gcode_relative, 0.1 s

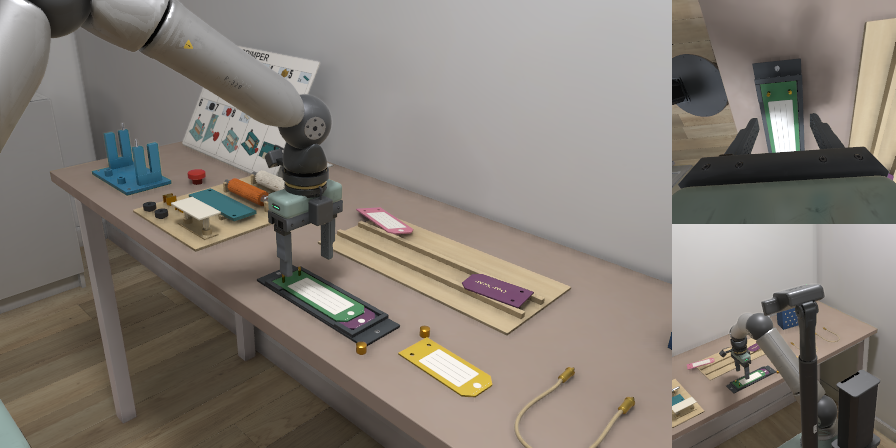R 589 7 860, 0 1 -100, 100 -1 0, 73. Base. Camera 41 -652 1315, 62 67 -42, 73 -68 0

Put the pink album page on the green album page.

G91 G1 X12.8 Y2.8 Z2.9 A1.9 B-1.1 C-1.8 S73.0
